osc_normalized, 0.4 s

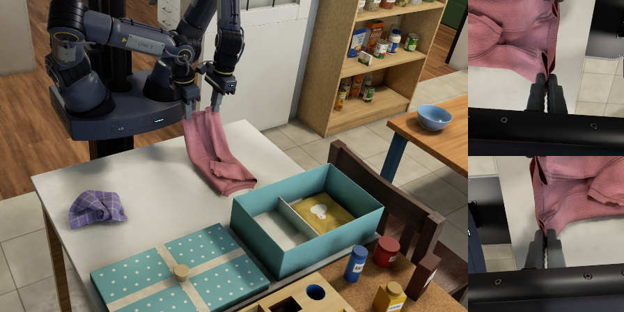R 357 72 150, 0 13 -99, 100 3 0, 3. L 353 175 151, -1 -13 -99, -100 -3 1, 3. Base. Camera 1499 -562 945, -66 48 -58, 53 84 10

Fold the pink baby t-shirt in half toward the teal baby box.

[0.211, 0.014, 0.006, 0.010, 0.049, 0.000, 0.95, 0.214, 0.008, 0.003, -0.006, 0.034, 0.002, 1.00, 0.000, 0.000, 0.000]
